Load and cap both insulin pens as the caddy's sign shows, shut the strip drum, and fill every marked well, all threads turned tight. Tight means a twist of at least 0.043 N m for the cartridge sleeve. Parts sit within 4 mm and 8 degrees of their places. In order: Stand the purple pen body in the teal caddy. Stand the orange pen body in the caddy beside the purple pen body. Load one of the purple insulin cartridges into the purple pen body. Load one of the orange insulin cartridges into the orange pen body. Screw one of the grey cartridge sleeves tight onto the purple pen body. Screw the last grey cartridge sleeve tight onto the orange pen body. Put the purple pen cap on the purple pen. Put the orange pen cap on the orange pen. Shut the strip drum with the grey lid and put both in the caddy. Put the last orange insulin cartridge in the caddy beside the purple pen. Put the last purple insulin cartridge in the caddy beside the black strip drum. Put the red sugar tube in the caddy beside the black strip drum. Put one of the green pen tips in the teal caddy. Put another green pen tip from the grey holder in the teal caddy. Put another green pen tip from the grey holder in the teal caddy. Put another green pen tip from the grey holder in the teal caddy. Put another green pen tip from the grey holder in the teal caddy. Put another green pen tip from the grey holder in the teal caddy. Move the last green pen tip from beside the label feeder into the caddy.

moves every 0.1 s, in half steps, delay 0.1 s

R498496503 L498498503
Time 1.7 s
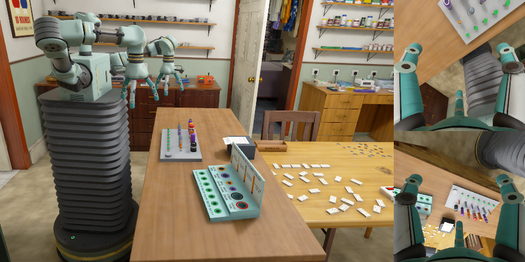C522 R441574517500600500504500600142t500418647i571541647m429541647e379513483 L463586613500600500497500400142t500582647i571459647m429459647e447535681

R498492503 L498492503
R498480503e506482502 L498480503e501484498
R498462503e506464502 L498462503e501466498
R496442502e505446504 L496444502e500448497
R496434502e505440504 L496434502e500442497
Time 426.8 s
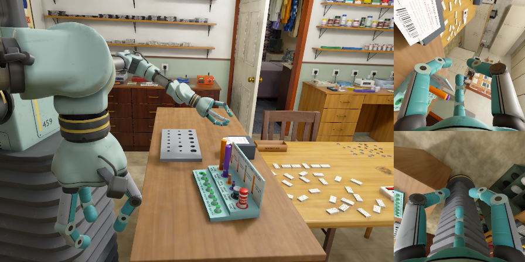C522 R464571331500600500401500485042t500471647i526515647m475515646e407510289 L536597530585541466552425541034t500525647i522488646m479487646e424544566

L479518468547568489500
L474518474544564489500
L471520482540560488500
L469518488534556489500
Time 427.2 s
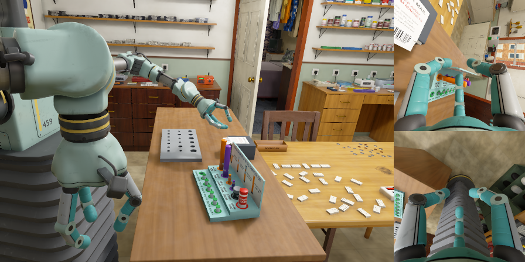C522 R464571331500600500401500485042t500471647i526515647m475515646e407510289 L534600525572547449555416501034t500525647i522488646m479487646e427545566

L469518491529552490500e516514492
L469514494525548491500e516514492
L470514496522542492500e511518493
L473510499518534494500e511510496
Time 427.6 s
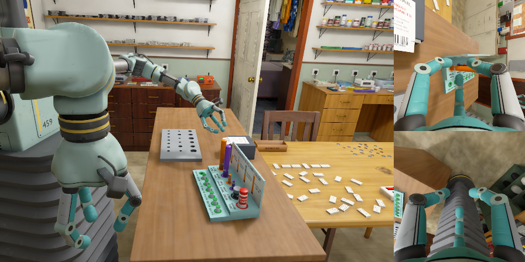C522 R464571331500600500401500485042t500471647i526515647m475515646e407510289 L528605523556554437543416466034t500525647i522488646m479487646e429547565

L476510499514528496500
L480506499511522496500
L486502499507516498500
hold
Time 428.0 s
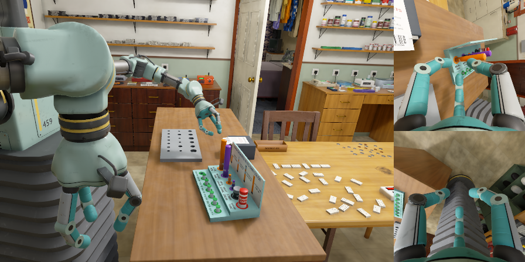C522 R464571331500600500401500485042t500471647i526515647m475515646e407510289 L524607523547558433534418453034t500525647i522488646m479487646e430548564

hold
hold
hold
B498503498
B495509495
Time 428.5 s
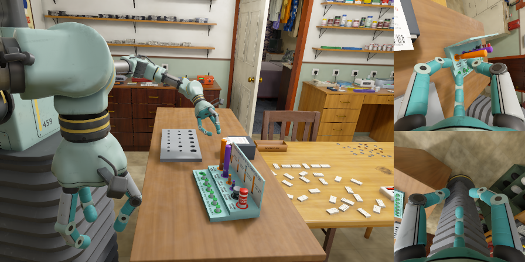C522 R464571331500600500401500485042t500471647i526515647m475515646e407510289 L523607523545558432533419452034t500525647i522488646m479487646e430548565

L496498502 B491518489
B487527484
B482535480
L497500510498500499500 B479542476
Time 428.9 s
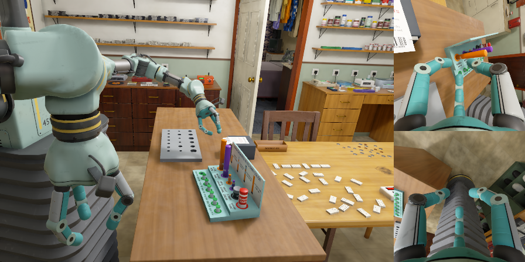C522 R458571335500600501401500488042t500471647i526515647m475515646e398509299 L524607525543559431531419450034t500525647i522488646m479487646e432548573

B476549472
L499498502 B474555468
B471559465
B470562463
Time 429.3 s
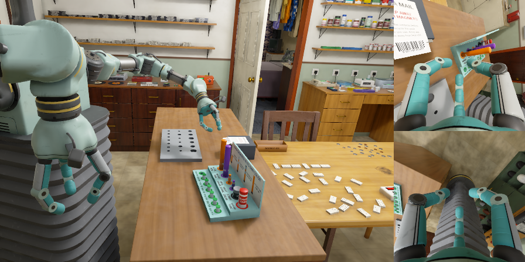C522 R446571350500600500400500495042t500471647i526515647m475515646e385510314 L525607535538558428527419449034t500525647i522488646m479487646e437548586

B469565462
B468567461
B468568461
B468567461
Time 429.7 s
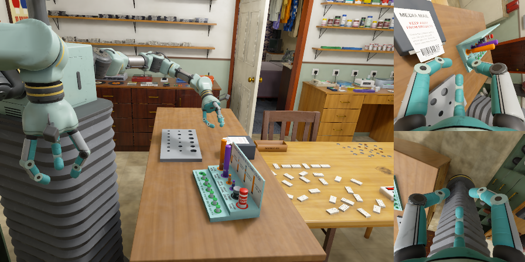C522 R428571374500600500400500507042t500471647i526515647m475515646e361510350 L529607549529558424521419446034t500525647i522488646m479487646e449548613

B469565462
B470561464
B472557467
B475552470
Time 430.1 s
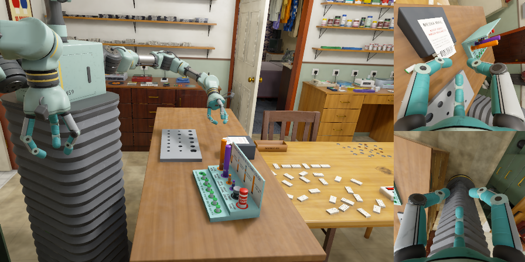C522 R415570399500600500402500518042t500471647i526515647m475515646e346510380 L534607561521558421515419444034t500525647i522488646m479487646e461548632

B477546473
B481539477
B484532481
B488524486
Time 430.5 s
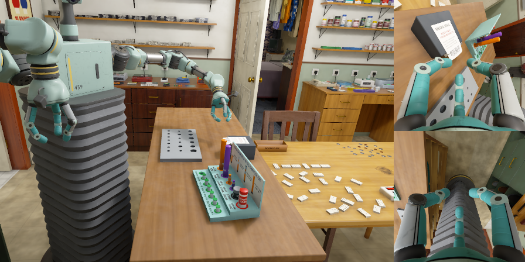C522 R408570415500600500403500525042t500471647i526515647m475515646e338510401 L538607569515558420511418443034t500525647i522488646m479487646e469548644

B492515491
B496507496
hold
hold
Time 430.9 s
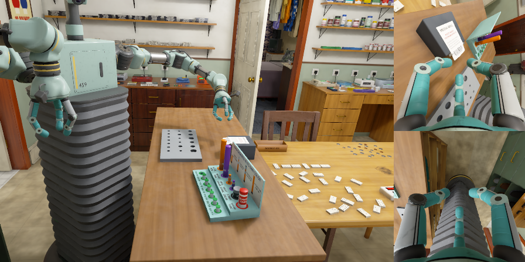C522 R406571421500600500404500527042t500471647i526515647m475515646e336510406 L539607571513558420510419443034t500525647i522488646m479487646e472548647

hold
hold
hold
hold
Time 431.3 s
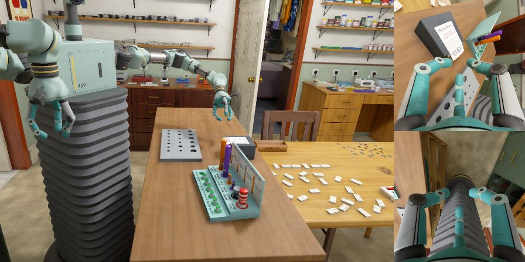C522 R405571420500600500404500527042t500471647i526515647m475515646e336510406 L539607570513558420509419442034t500525647i522488646m479487646e471548647

hold
hold
hold
L497506498
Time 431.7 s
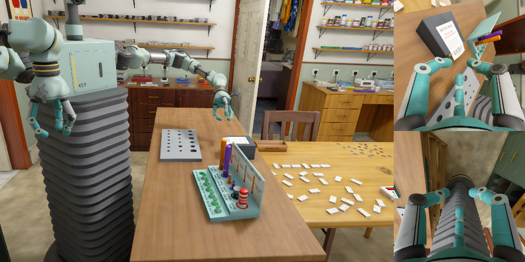C522 R406571421500600500404500527042t500471647i526515647m475515646e336510406 L539607571513558420509419443034t500525647i522488646m479487646e471548647

L497518500
L496534502
L498546503
L497560500
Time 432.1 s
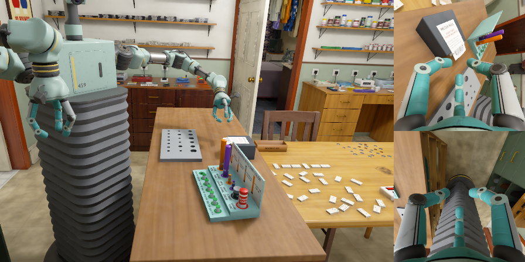C522 R406571420500600500404500527042t500471647i526515647m475515646e336510406 L539610571513558420509419443034t500525647i522488646m479487646e472549646

L497572500
L496580499
L496580499
L497572500
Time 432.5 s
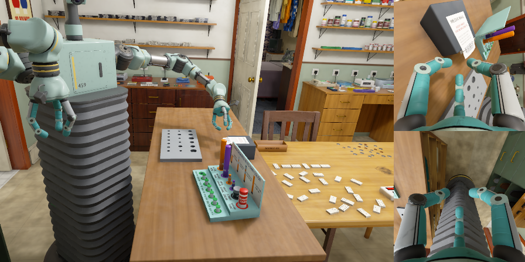C522 R406571420500600500404500527042t500471647i526515647m475515646e336510406 L539624571513558420509419443034t500525647i522488646m479487646e474556642

L497562500
L497548500
L497534500
L497518500
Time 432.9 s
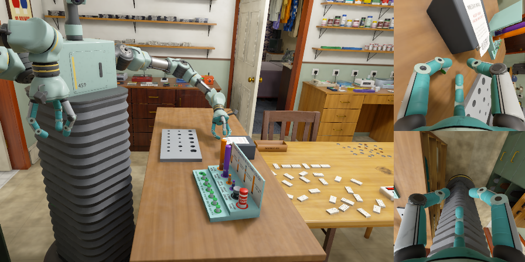C522 R406571420500600500404500527042t500471647i526515647m475515646e336510406 L539635571513558420510419443034t500525647i522488646m479487646e476562639

hold
hold
hold
hold
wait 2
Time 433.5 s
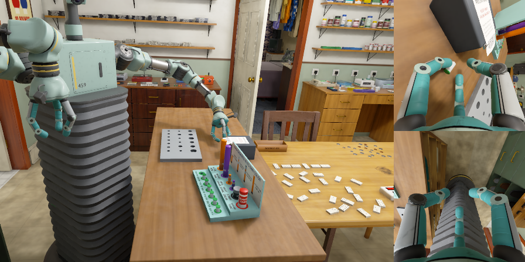C522 R406571420500600500404500527042t500471647i526515647m475515646e336510406 L539637571513558420509419443034t500525647i522488646m479487646e476563639

L499504502501502498500t500499500i499500500m501501500
L499510504t500495498i495503498m505503498
L499518504500504500500t500497500i497501500m502501500
L499520502500502500500t500498499i498501499m502501499
L499518502t500496499i495503498m505503498
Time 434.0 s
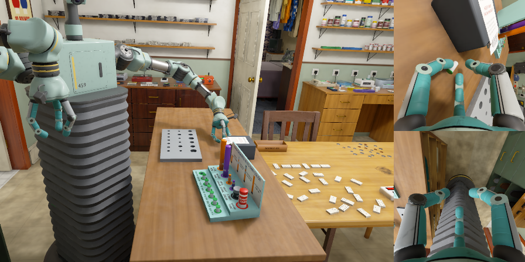C522 R406571420500600500404500527042t500471647i526515647m475515646e336510406 L539639572512558420508419442027t500522646i519489646m481489646e476564638

L497514500t500501500i501500500m499500500
L497508500t500498499i497502499m503502499
Lt500500501i501500502m499499502
Lt500499500i499500500m501500500
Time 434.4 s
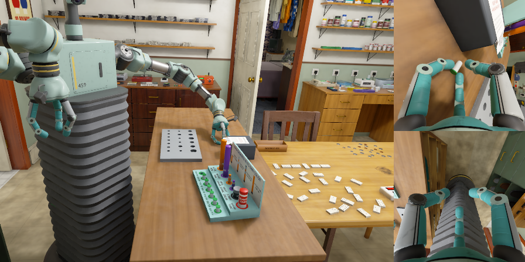C522 R406571420500600500404500527042t500471647i526515647m475515646e336510406 L539642572512558420508419442023t500520646i517491645m483491645e477566636

Lt500496499i495502498m505502498
Lt500493497i491505496m509505496
hold
Lt500496499
Lt500506503i505495503m495496503
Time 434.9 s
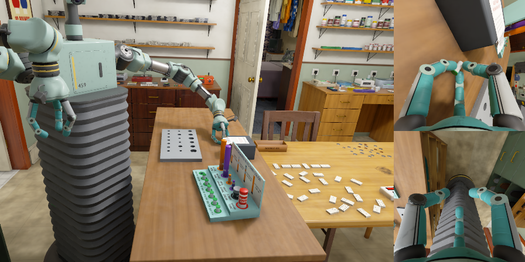C522 R406571420500600500404500527042t500471647i526515647m475515646e336510406 L539642572512558420508419442011t500514643i512495643m487494643e477567636

Li506494504m494494504
Lt500501503i505495503m495495503
Li502499501m498498501
Lt500496500
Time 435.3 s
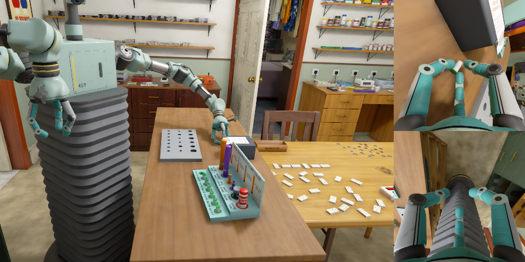C522 R406571420500600500404500527042t500471647i526515647m475515646e336510406 L539642572512558420508419442021t500518647i517491646m483491646e477566636

Lt500498499i496502499m503502499
Lt500497498i493504498m507503498
hold
Lt500498499m505502498
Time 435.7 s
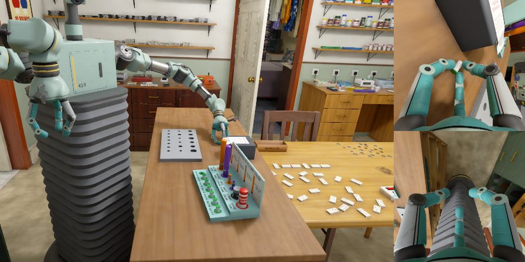C522 R406571420500600500404500527042t500471647i526515647m475515646e336510406 L539642572512558420508419442013t500514645i513493646m486493645e477567636

hold
Lt500499500
Lm503501499
hold
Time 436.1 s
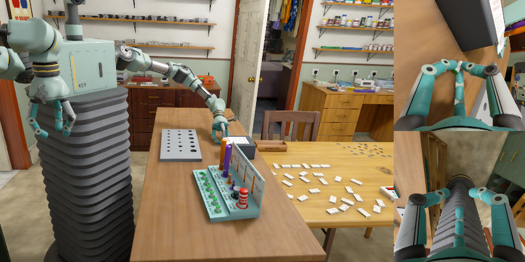C522 R406571420500600500404500527042t500471647i526515647m475515646e336510406 L539642572512558420508419442011t500512645i513494646m487493645e477567636

hold
hold
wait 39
L496490502503500500500
L496484502504500501500
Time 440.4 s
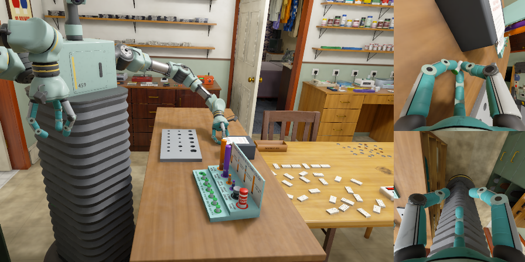C522 R406571420500600500404500527042t500471647i526515647m475515646e336510406 L539642572512558420508419442011t500512645i513494646m487494645e477566636

L495474503510502500500
L493470505514502501500
L491464508523504500500
L488462511530504501500
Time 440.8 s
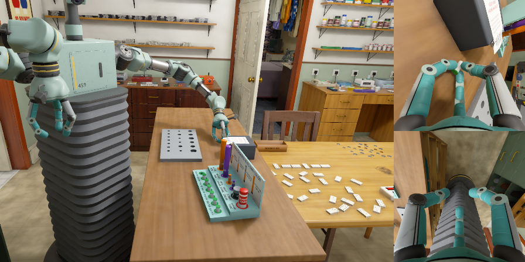C522 R406571420500600500404500527042t500471647i526515647m475515646e336510406 L539638573511564424508423437011t500512645i513494646m487494645e476561639

L484466513537504501500
L483470515543504501500
L484478518546506500500
L482482519546506500500
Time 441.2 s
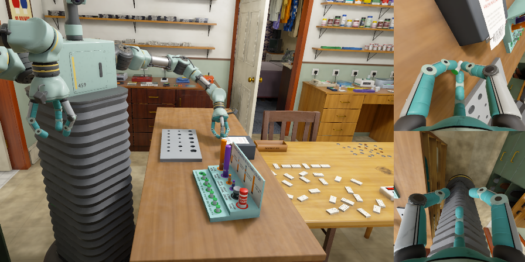C522 R406571420500600500404500527042t500471647i526515647m475515646e336510406 L536634575509579439507438422011t500512645i513494646m487494645e476553641

L481488521546506503500
L480492522547504502500
L479494519547504502500
L478496521546504500500e518486481
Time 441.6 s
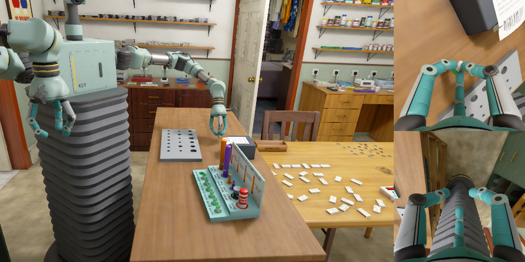C522 R406571420500600500404500527042t500471647i526515647m475515646e336510406 L533632579506592462504462408011t500512645i513494646m487494645e478549640

L479494519546506500500e523486475
L480496522546506500500
L479498519547506502500
L478498521547506502500
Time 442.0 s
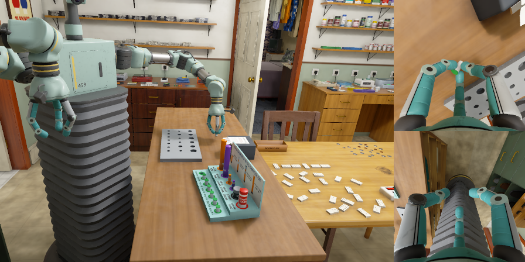C522 R406571420500600500404500527042t500471647i526515647m475515646e336509406 L530632583505599485502485401011t500512645i513494646m487494645e480548638

L478498521547506502500
L478500521546504500500
L478502518546504500500
L478504518544504502500
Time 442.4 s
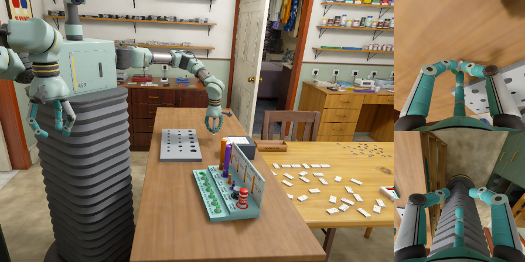C522 R406571420500600500404500527042t500471647i526515647m475515646e336510406 L526633588504599515499516401011t500512645i513494646m487494645e485547630

L479508519544506502500
L479510519542506502500
L482512516537504501500
L484512513532504502500
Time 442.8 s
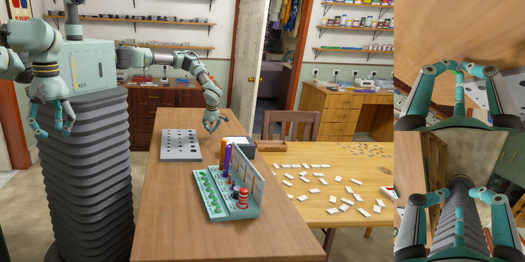C522 R406571420500600500404500527042t500471647i526515647m475515646e336510406 L523634592504592540495540409011t500512645i513494646m487494645e490547622

L488512511524502501500
L490510510517502501500
L493506505
hold
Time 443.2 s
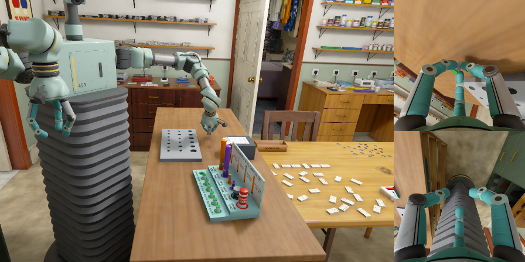C522 R406571420500600500404500527042t500471647i526515647m475515646e336510406 L521636594504585552494553415011t500512645i513494646m487494645e492548617

hold
hold
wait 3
L497506500505500497500
L497512498510500497500
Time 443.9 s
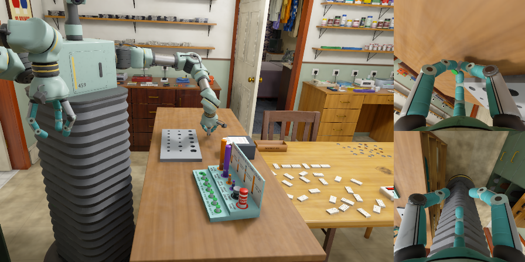C522 R406571420500600500404500527042t500471647i526515647m475515646e336510406 L521637594504585553494553416011t500512645i513494646m487494645e493549616

L497516498510500497500
L498512499
L497508500
L498506503
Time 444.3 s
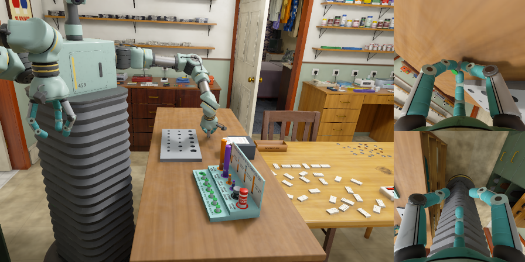C522 R406571420500600500404500527042t500471647i526515647m475515646e336510406 L521639594505582557494557418011t500512645i513494646m487494645e494550613

hold
hold
L497500500
hold
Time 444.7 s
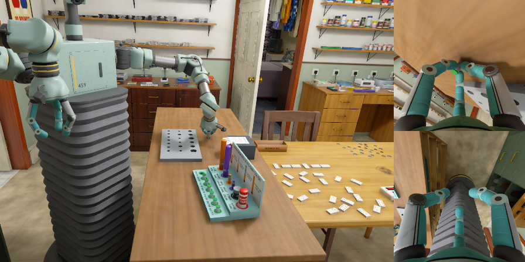C522 R405571420500600500404500527042t500471647i526515647m475515646e336510406 L521640594505582557494557418011t500512645i513494645m487494645e494551613

hold
hold
hold
hold
